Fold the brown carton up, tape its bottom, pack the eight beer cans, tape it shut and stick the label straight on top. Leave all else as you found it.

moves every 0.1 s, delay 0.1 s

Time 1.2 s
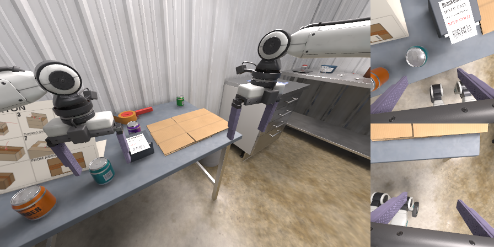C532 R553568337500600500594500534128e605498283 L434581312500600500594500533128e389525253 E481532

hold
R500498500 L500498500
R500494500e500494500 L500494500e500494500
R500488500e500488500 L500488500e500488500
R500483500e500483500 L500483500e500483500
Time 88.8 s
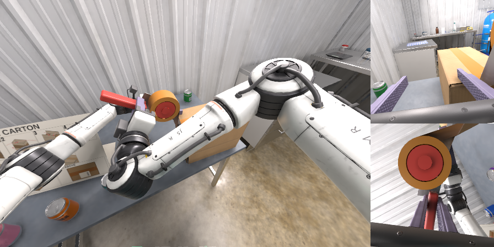C546 R458565334476510597445580478022e538530298 L488596376591522535536497407128e405575281 E500546

R506515505502501496500
R506516505
R505516504
R505517504
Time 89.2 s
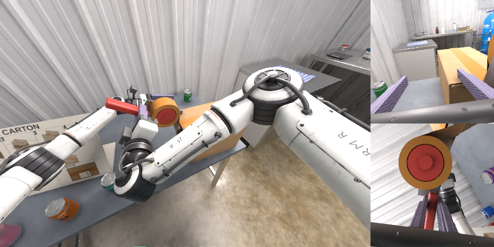C546 R458572335476510597445580478022e537534298 L488596376591522535537497407128e405574281 E500546

R504518504
R508510506501501499500
R515496508498501505500
R520487510497501509500
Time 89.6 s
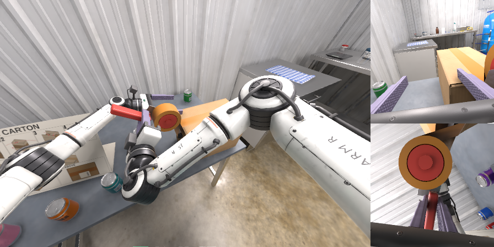C546 R461576335475512596440576475022e540536298 L488596376591522535537496407128e405575281 E500546

R520485510497501510500
R518486510497501509500
R516487509497501509500
R509486506498501508500
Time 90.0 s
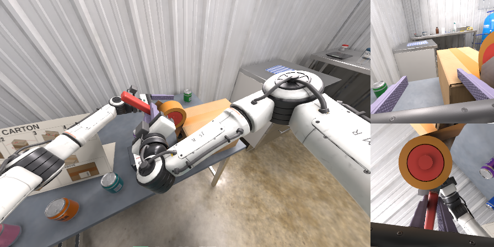C546 R468570339473514595426560470022e551535300 L487596376591522535536496407128e405574281 E500546

R499484501499501506500
R493475499499501505500
R496460500499500504500
R502448502499500504500
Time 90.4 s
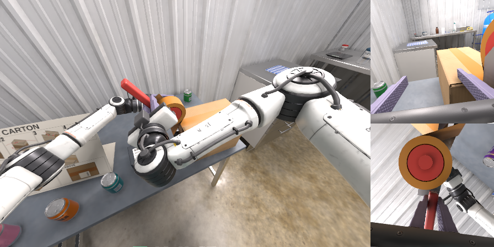C546 R466559338473515595422554469022e553531300 L488596376591522535536496407128e405574281 E500546

R505445503499500504500
R505446503500500504500
R504446503500500504500
R503458503500499503500
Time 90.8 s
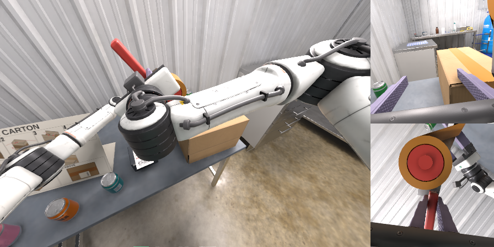C546 R468535339472515595418548468022e558520299 L487596376591522535536496407128e405574281 E500546

R502480502
R501496502
hold
hold
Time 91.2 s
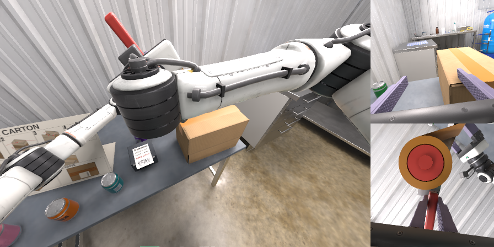C546 R469530339471515595418547467022e560518299 L487596376591522535536496407128e405574281 E500546

R500500501
hold
R500501502
R499502503
hold
R500500501
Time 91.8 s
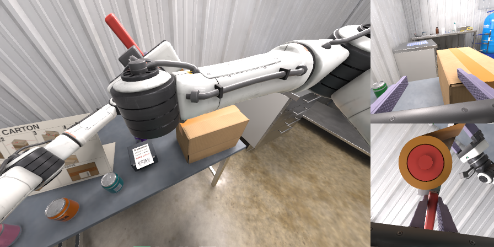C546 R469530339471515595418547467022e560518299 L487596376591522535536496407128e405574281 E500546

hold
R503499502
R519499509499500503500 L498511499
R538498516497500507500 L498507499
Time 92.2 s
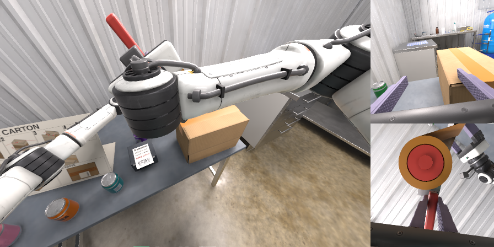C546 R472530341470515594417545467022e564519299 L488596376591522535537497407128e405574281 E500546

R550497520496501509500 L499503500
R551497520496501509500 L500499500
R550496520497501509500 L499495500
R550496520497501509500 L500491499
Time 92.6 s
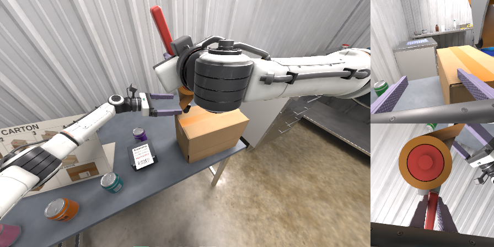C546 R493529349469516594411530465022e589524293 L487595376590525535536499407128e403573281 E500546

R550496519497500509500 L500489499
R550496518497500509500 L500490500
R550497518496501509500 L500490500
R549496519497501509500 L500491500
